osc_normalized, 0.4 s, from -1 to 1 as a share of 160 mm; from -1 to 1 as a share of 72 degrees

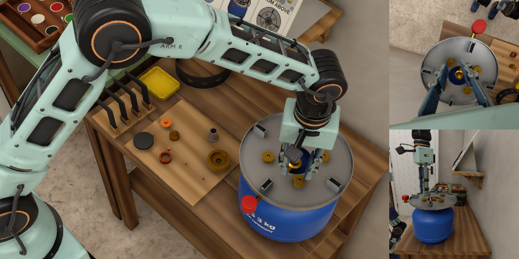R 514 -237 266, 0 0 -100, -57 82 0, 35. Camera -5 -518 1214, 38 43 -82, 73 -68 -2

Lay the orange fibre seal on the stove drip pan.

[-0.013, 0.533, 0.081, -0.001, -0.005, 0.117, 0.40]
